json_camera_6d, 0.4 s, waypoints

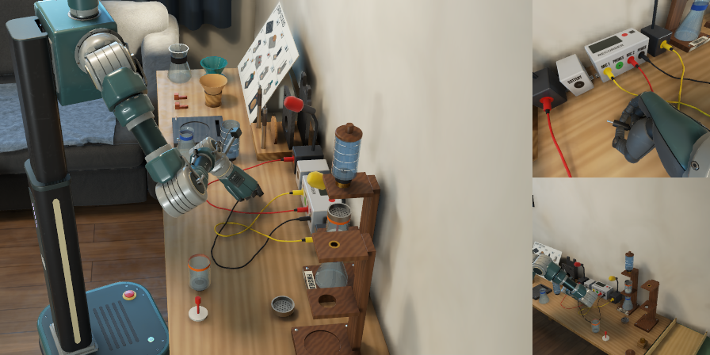R -43 34 2282, 19 26 95, 75 59 -31, 1, tips 18 34 106, 19 56 108, 6 45 63, -10 42 56, -22 41 51. Base. Camera 2175, 4 -80 -59
{"arm": {"position": [-0.043, 0.034, 2.282], "rotation": [0.638, -0.766, 0.083, 0.748, 0.589, -0.306], "gripper": 0.001, "thumb": [0.018, 0.034, 0.106], "index": [0.019, 0.056, 0.108], "middle": [0.006, 0.045, 0.063], "ring": [-0.010, 0.042, 0.056], "little": [-0.022, 0.041, 0.051]}, "base": [0.000, 0.000, 0.000]}

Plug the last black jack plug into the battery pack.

{"arm": {"position": [0.007, 0.009, 2.310], "rotation": [0.868, -0.469, -0.164, 0.345, 0.805, -0.482], "gripper": 0.000, "thumb": [0.019, 0.040, 0.103], "index": [0.020, 0.048, 0.104], "middle": [0.006, 0.045, 0.063], "ring": [-0.010, 0.042, 0.056], "little": [-0.021, 0.041, 0.052]}, "base": [0.000, 0.000, 0.000]}
